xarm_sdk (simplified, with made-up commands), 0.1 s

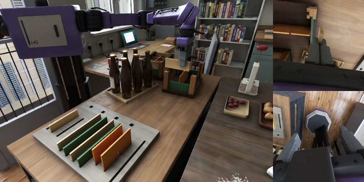R 401 -240 413, 0 0 -100, -35 -94 0, 94. L 330 658 186, 0 -1 -100, 75 -66 1, 6. Base. Camera 1026 356 446, -87 9 -48, 13 99 -4
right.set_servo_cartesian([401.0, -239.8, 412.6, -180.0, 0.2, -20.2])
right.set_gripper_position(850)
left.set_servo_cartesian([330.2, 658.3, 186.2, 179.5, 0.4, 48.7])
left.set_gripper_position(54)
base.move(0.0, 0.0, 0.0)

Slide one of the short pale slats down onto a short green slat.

right.set_servo_cartesian([401.3, -240.1, 412.4, -180.0, 0.2, -20.2])
left.set_servo_cartesian([320.9, 680.9, 177.6, 180.0, -0.1, 52.7])
left.set_gripper_position(0)
